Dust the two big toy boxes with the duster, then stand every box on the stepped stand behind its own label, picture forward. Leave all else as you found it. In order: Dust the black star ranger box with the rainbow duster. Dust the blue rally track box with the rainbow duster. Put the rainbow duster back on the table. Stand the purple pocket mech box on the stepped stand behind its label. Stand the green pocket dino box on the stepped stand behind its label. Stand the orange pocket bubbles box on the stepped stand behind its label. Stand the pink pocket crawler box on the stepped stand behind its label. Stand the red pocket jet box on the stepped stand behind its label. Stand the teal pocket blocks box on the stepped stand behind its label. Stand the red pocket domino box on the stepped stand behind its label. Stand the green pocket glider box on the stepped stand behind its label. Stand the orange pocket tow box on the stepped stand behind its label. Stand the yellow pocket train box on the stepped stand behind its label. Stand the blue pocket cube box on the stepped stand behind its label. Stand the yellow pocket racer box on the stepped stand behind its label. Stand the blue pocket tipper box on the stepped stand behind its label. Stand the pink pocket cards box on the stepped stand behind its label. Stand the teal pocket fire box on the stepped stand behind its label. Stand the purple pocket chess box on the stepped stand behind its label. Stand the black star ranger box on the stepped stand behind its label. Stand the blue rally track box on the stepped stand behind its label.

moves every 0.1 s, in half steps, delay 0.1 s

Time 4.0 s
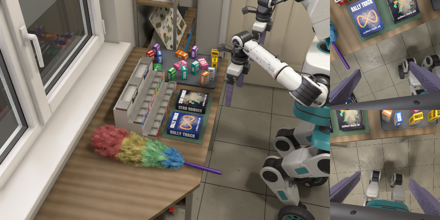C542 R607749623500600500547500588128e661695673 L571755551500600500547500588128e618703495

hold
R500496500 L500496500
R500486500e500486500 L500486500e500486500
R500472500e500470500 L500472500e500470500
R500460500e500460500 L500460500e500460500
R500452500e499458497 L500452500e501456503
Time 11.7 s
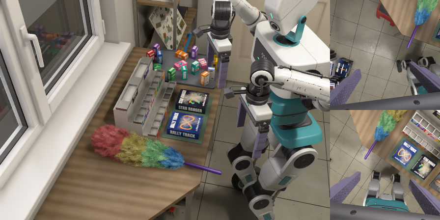C542 R546714532500600500479500598128e555660605 L564720454500600500479500598128e637668442

hold
hold
R497500524501502503500 L495520513500504500460
R493502551501506505500 L488544528500508500460
R486502582502510508500 L481570544500512500460
R481502605503512511500e504488598 L474588555500516500500
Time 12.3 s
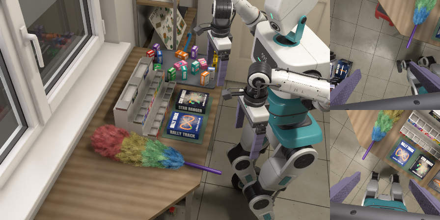C542 R545714535499600500480499598128e555659611 L564723455500600500481500598128e636669441

R480502616503512511500e511490609 L471600560500518500460
R480502619503512511500e516498610 L472602562502520501476
R481502621503514511500e521508608 L471604564502520501500
R480502623503514511500e527516607 L469604563501518503500
R480500623504514512500e531522605 L471604564501518503500
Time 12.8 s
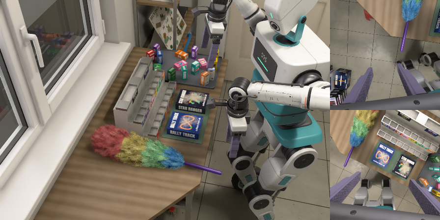C542 R540715568487599502493497600128e558659640 L556752472501600500499500600064e622669442

R481500621503514514500e533530601 L471604564502520501500e413530509
R481502621502514513500e536540599 L469604563502520501500e407556503
R481502621502514513500e540548594 L470604561501518503500e407552515
R480502623502514513500e541556587 L471600560501518503500e410542530
R480504623502514513500e542564581 L473592554502516501500e422552525
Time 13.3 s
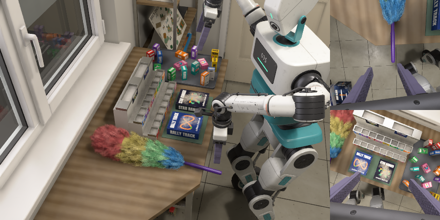C542 R534716602475597505507496600128e567669669 L548780490501600499517500599064e597677446

R481516617502514513500e542574574 L482576534502510501500e447552515
R481532605502514515500e540582566 L492554514501504503500
R487556576501514514500 L495526504
R491572546500512512500 L497508501
R493568519502508508500
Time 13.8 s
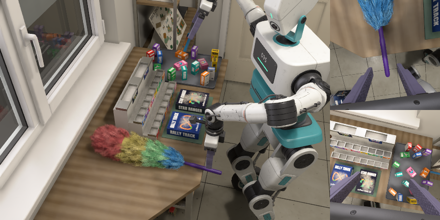C542 R529724630464593508520499598128e578690689 L544798498500600500525500597064e583687451

R498550503
R500526500 L501500498
hold
hold
hold
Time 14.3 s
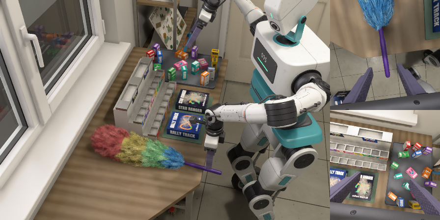C542 R529735633461591510523499597128e580698692 L544798498500600500525500597064e583687451

L501524503
L502550504
L502552501e483532501
L500526500
L500506500502498501500
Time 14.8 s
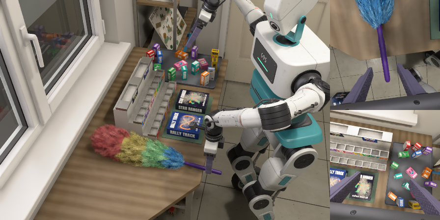C542 R529735633461591510523499597128e580698692 L544806498500600500525500597064e580691452

hold
L500500500500500500500
hold
L500496500
L502486501
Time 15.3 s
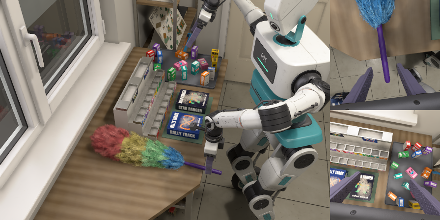C542 R529735633461591510523499597128e580698692 L544807498500600500524500597064e580692452

L502472501
L502458501
L499450502
L499456502
L502470501
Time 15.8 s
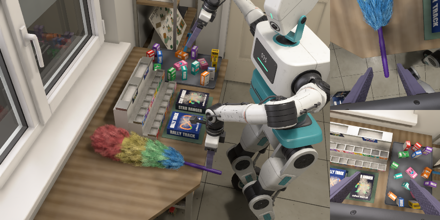C542 R529735633461591510523499597128e580698692 L544797498500600500524500597064e584687451

L502486501
L500496500
hold
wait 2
L499500497
L499498490498500499500
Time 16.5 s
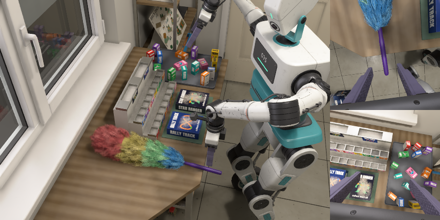C542 R529735633461591510523499597128e580698692 L544794498500600500524500597064e585685450

L499496478497496501500
L500492469497494501500e517490491
L501490459497494501500e523484488
L500488449496492502500e530482485
L503486441496488502500e536484482
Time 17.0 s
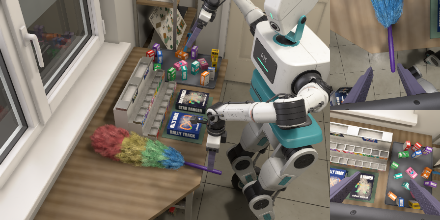C542 R529735633461591510523499597128e580698692 L544792490499600498520502598064e589683448

L507484437496486502500e542484481
L511482432499486502500e548482478
L515482428499484502500e554484476
L521484426501482503500e560488478
L526486429502482504500e565492476
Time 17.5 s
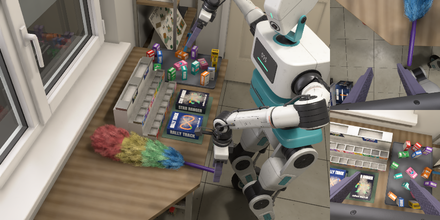C542 R529735633461591510523499597128e580698692 L547788474497600497508503600064e601679442

L530486434505482503500e568496476
L535490442508482502500e570502477
L537498450511482502500e573512476
L539504463514482504500e572520478
L539510477519484504500e573528479
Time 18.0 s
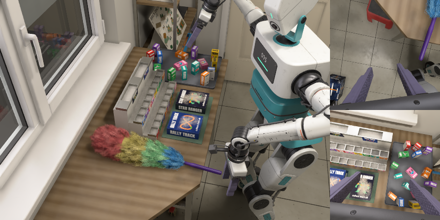C542 R529735633461591510523499597128e580698692 L556785457494600504491496599064e621680435

L536516494522486506500e567536482
L531520507523488504500e562546481
L526522511521488503500e554554483
L523524509516488500500e546560486
L516526512513488498500e536566487
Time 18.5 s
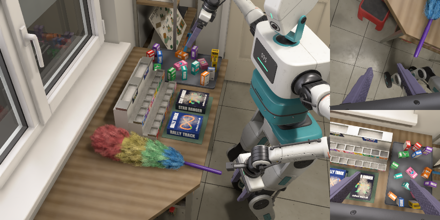C542 R529735633461591510523499597128e580698692 L565789456487597523478475594064e640692430

L509528520513490498500e525570489
L502530532513492498500e517574491
L498530543514498497500e502574492
L491528553512502496500
L486526559511506497500e477572496
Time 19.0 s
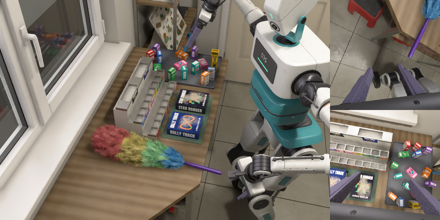C542 R529735633461591510523499597128e580698692 L566797463486593534471463588064e646711427

L482522566509510496500e466564498
L476516567507512497500e455558501
L474512566504516498500e447548503
L478508564501518498500e440538506
L476504560496520500500e438528507
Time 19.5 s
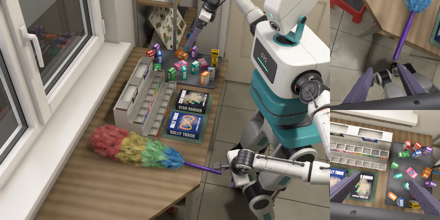C542 R529735633461591510523499597128e580698692 L560803482494590542480457588064e635728427

L478502557493520500500e434520509
L477498549493520500500e433510511
L480496542490520501500e433504514
L479496534486520501500e433496514
L481494528483520501500e434492517
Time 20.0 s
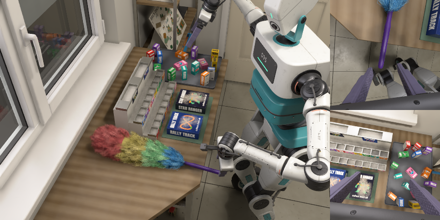C542 R529735633461591510523499597128e580698692 L555803495501593536496464593064e617733430

L480494521482518503500e442484514
L482492515484516504500e446478517
L481492508482516503500e451476515
L482490503482514503500e456474515
L484490500484510504500e463474515
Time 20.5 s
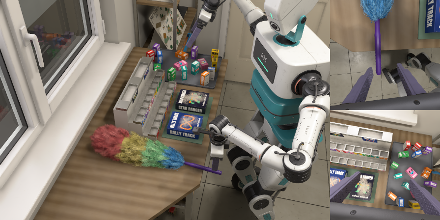C542 R529735633461591510523499597128e580698692 L550801500504598520513480597064e601728434

L485492498484510504500e469478512
L487492495485508505500e474478512
L487492495486506503500e478478510
L489492496489506503500e479482511
L491494495492504502500e486486508
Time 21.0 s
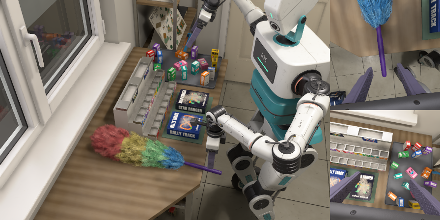C542 R529735633461591510523499597128e580698692 L545799499501600503523496597064e592722438

L495496497495502501500
L498498496
hold
L500500500
hold
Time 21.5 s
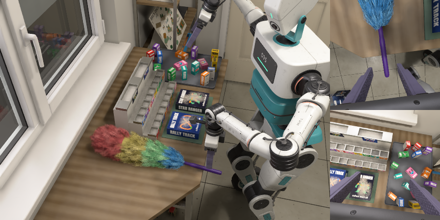C542 R529735633461591510523499597128e580698692 L544798498500600500524500597064e590720439

hold
L501524503500502500500
L501550503
L500572500499502502500
L500578500
L500568500
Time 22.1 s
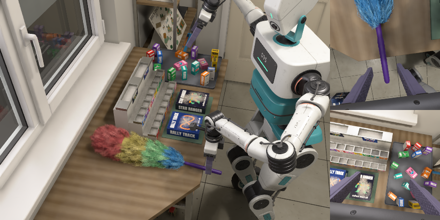C542 R529735633461591510523499597128e580698692 L544807499500600500525500597064e589724440

L500552500
L500528500e494506506
hold
hold
L500500500
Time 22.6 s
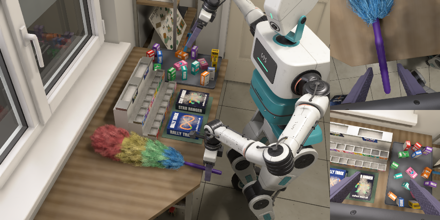C542 R529735633461591510523499597128e580698692 L544819499500600500525500597064e588729442

L500500500500500500460
L500500500500500500460
L500500500500500500460
L500500500500500500460
L500500500500500500466
hold
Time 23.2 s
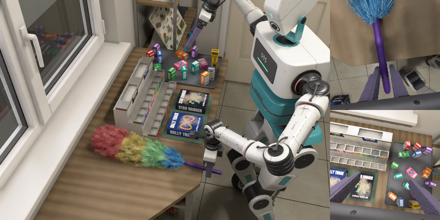C542 R529735633461591510523499597128e580698692 L544819499499600500525500597024e588729442

hold
hold
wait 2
L500476500
L500450500
L499424502
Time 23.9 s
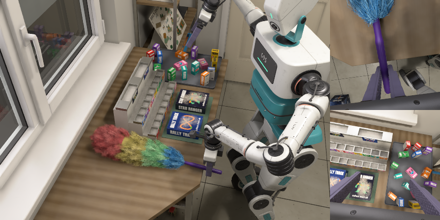C542 R529735633461591510523499597128e580698692 L544819499500600500525500597016e588728442

L500410500
L500420500
L500446500
L500474500
L500492500
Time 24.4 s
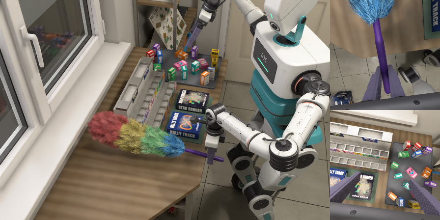C542 R529735633461591510523499597128e580698692 L545798499500600500525501597016e590720439

hold
hold
R499512521492516498500 L499474502
R498526546484532495500 L499446502e502470497
R496542572479548492500 L497418501502502501500
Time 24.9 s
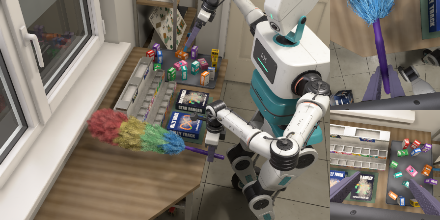C542 R528737636463592510531502595128e581700693 L544793499500600500525500597016e590719439

R495552590474562489500 L497402501500506500500
R494558599474570489500 L494406499500518500500
R497560603476574486500 L487418499499530502500
R496560605479576485500 L484444500499538502500
R494560604481576484500 L482468499497542501500
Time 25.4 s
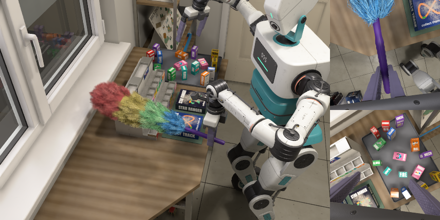C542 R527750658477597506577515563128e593719698 L543771499500600500538500592016e590709440

R495560602486576485500 L480486498497544501500
R495562597489576484500 L480496498499544502500e490496508
R498566578490572485500 L480506498499544502500e490498508
R498570555494564487500 L480510498497544501500e491500507
R498562527498542492500 L480514498497544501500
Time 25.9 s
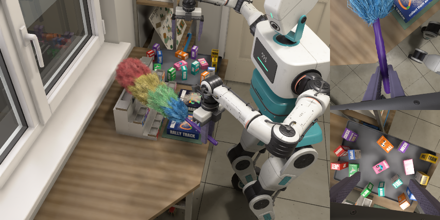C542 R526769685497600500599503489128e599724698 L538767498499600498576502565016e587707442

R498548508500520496500 L478518498497544501500
R500526500 L479526497497544501500
L477530496497544501500
L476534497496544500500
L476540497495544501500
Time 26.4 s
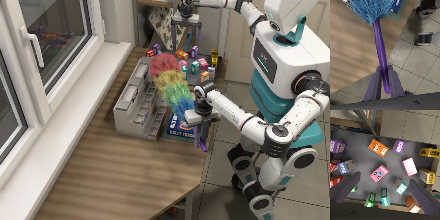C542 R526778688500600500597500475128e599724698 L532773497499600495595503532016e583710444

L476548497495544501500
L474552496494542499500
L474560496494542499500e483518518
L474568496494540499500e483518518
L480572498496528500500
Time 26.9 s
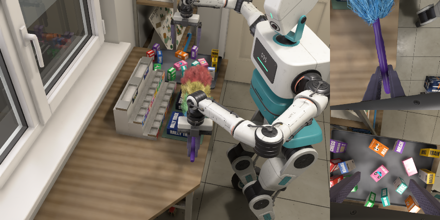C542 R526778688500600500597500475128e599724698 L525788496497599489599501486016e578715448

L484566500497516501500
L470544508
L450522514500502500500
L429508518
L416502520
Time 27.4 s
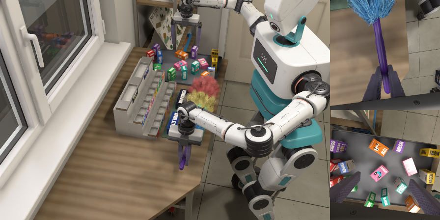C542 R526778687500600500597500475128e599725698 L517801498497599489597500474016e573721455

L412498522
L414498523
L429500518
L446500512
L469498505
